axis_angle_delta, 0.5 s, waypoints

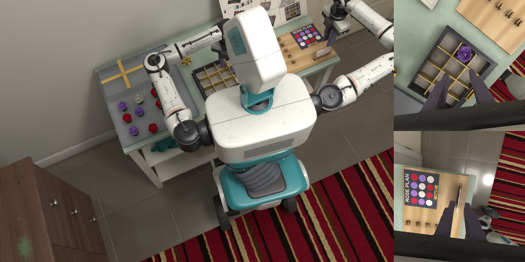R 412 -447 127, 0 1 -100, -99 -15 0, 22. L 433 -3 109, 1 0 -100, -59 -81 0, 46. Base. Camera -426 207 1461, 40 0 -92, -24 -96 -11

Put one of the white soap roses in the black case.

right position: 0.0 0.0 0.1; rotation: -0.34 -0.94 0.06 0.1
left position: -8.8 17.5 -0.1; rotation: 0.48 0.86 0.15 0.4; gripper: 5.7
base: 0.0 0.0 0.0
